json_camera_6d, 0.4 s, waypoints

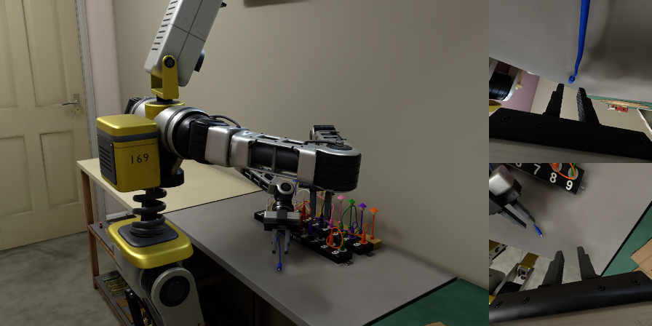R 202 135 1182, 0 96 26, 93 9 -35, 25. L 107 258 1323, -11 77 -63, 99 3 -15, 25. Base. Camera 643, -1 -96 -27
{"right": {"position": [0.202, 0.135, 1.182], "rotation": [0.361, -0.246, 0.900, 0.933, 0.091, -0.349], "gripper": 0.025}, "left": {"position": [0.107, 0.258, 1.323], "rotation": [0.094, 0.635, 0.767, 0.989, 0.028, -0.145], "gripper": 0.025}, "base": [0.000, 0.000, 0.000]}

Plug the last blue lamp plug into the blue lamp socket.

{"right": {"position": [0.202, 0.135, 1.182], "rotation": [0.361, -0.246, 0.900, 0.933, 0.092, -0.349], "gripper": 0.025}, "left": {"position": [0.104, 0.280, 1.295], "rotation": [0.081, 0.635, 0.768, 0.992, 0.022, -0.123], "gripper": 0.025}, "base": [0.000, 0.000, 0.000]}
